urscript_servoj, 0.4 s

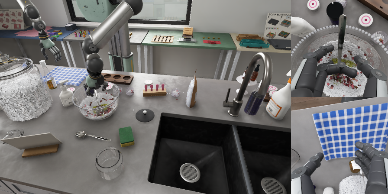R joints 100 52 -118 127 -69 -8 60, 398 -242 1057, 0 0 -100, -22 98 0, 78, tips 0 -50 145, 23 46 147, 0 46 147, -23 47 147. L joints 94 43 -125 74 -56 38 82, 547 295 1028, -20 -40 -89, -76 64 -11, 6, tips 0 46 145, 23 -22 150, 0 22 101, -23 -22 150. Torso joints 930. Base. Camera 1113 936 1597, -69 -38 -62, -47 88 -3
servoj([1.7397, 0.9024, -2.0666, 2.2182, -1.2129, -0.1349, 1.0419]) # right
rq_move(97) # right
set_thumb([0.000, -0.050, 0.145]) # right
set_index([0.023, 0.046, 0.147]) # right
set_middle([0.000, 0.046, 0.147]) # right
set_ring([-0.023, 0.047, 0.147]) # right
servoj([1.6475, 0.7580, -2.1845, 1.2844, -0.9846, 0.6635, 1.4394]) # left
rq_move(243) # left
set_thumb([0.000, 0.046, 0.145]) # left
set_index([0.023, -0.022, 0.150]) # left
set_middle([0.000, 0.022, 0.101]) # left
set_ring([-0.023, -0.022, 0.150]) # left
set_torso([0.930])
set_base([0.000, 0.000, 0.0000])

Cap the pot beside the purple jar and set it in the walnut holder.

servoj([1.7389, 0.9019, -2.0670, 2.2169, -1.2121, -0.1353, 1.0411]) # right
rq_move(96) # right
set_thumb([0.000, -0.049, 0.145]) # right
set_middle([0.000, 0.047, 0.147]) # right
set_ring([-0.023, 0.046, 0.147]) # right
servoj([1.8206, 0.7902, -2.2051, 1.3435, -1.1104, 0.7309, 1.4289]) # left
rq_move(244) # left
set_index([0.023, -0.025, 0.147]) # left
set_middle([0.000, 0.022, 0.098]) # left
set_ring([-0.023, -0.024, 0.146]) # left
set_base([0.000, 0.000, 0.0003])
